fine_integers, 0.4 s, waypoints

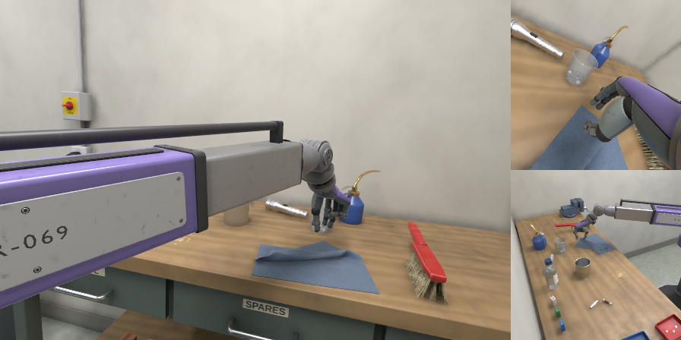R 757 -370 67, 8 3 -100, 82 -57 5, 32, tips 15 24 122, 24 71 123, 7 71 123, -8 32 79, -18 33 70. Camera 70 -331 310, 96 22 -16, 23 -97 7
75733,-37005,6699,27707,14587,1358,3229,1521,2404,12231,2351,7120,12283,659,7145,12311,-846,3162,7855,-1807,3253,7020

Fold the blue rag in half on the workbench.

76591,-37153,4975,27993,13739,1327,3235,1498,2474,12181,2426,7159,12293,585,7223,12296,-845,3152,7819,-1794,3273,7074
